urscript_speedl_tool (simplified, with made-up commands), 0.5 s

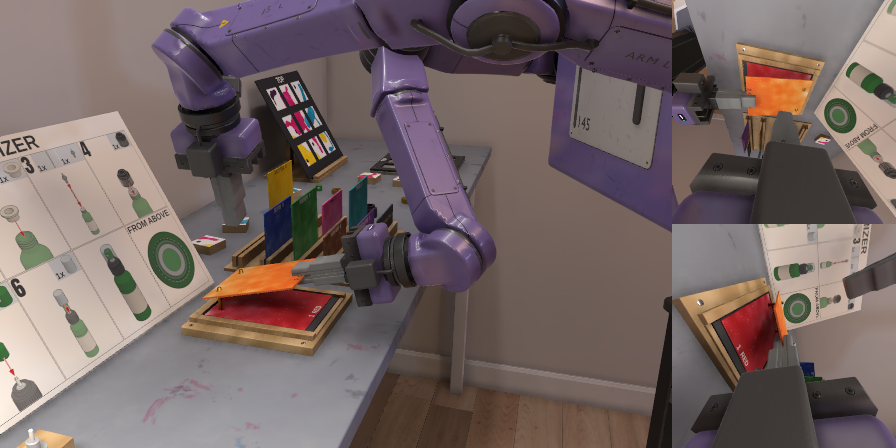R -45 339 804, -92 25 31, -23 -97 8, 1. L -130 245 777, 10 96 28, -95 0 32, 0. Base. Camera 1273, 0 32 95, 100 1 0

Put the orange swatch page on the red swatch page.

right: speedl(in_tool([0.000, -0.021, 0.006, 0.00, 0.00, 0.00]), a=5)
right: rq_move(254)
left: speedl(in_tool([0.000, 0.000, 0.000, 0.00, 0.00, 0.00]), a=5)
left: rq_move(255)
set_base([0.000, 0.000, 0.000])
